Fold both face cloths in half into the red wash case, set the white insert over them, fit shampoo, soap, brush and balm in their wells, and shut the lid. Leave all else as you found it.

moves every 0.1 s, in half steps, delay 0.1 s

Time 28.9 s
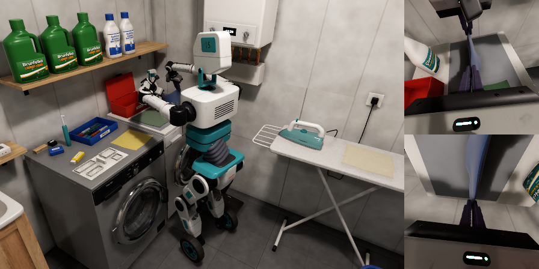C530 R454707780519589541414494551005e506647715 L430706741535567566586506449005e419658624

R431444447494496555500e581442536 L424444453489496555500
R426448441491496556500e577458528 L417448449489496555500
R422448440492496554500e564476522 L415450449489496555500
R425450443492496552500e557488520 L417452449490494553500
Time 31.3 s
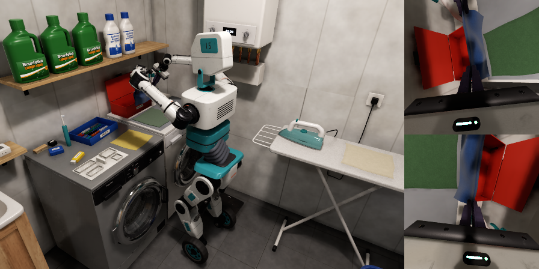C530 R408686746453584525426447542005e515634724 L386685706472579554573554458005e418623596

hold
hold
hold
hold
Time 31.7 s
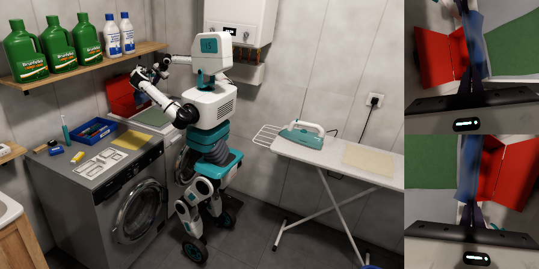C530 R408686745453585525426447542005e515634724 L386685706472579554573554458005e418623596

hold
hold
hold
hold
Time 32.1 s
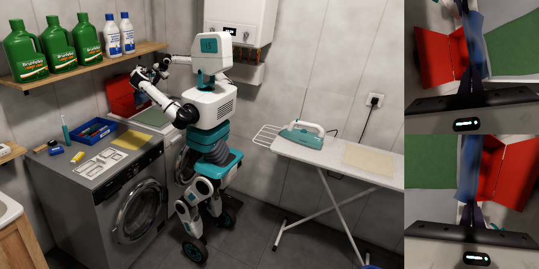C530 R408686746453585525426447542005e515634724 L386685706472579554573554458005e418623596

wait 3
R477496514505500506500 L477498512502500507500
R452494527508500513500 L452494525507500513500
R434496538511500518500 L432496537511500518500
R423496545514502523500 L424496543514500521500
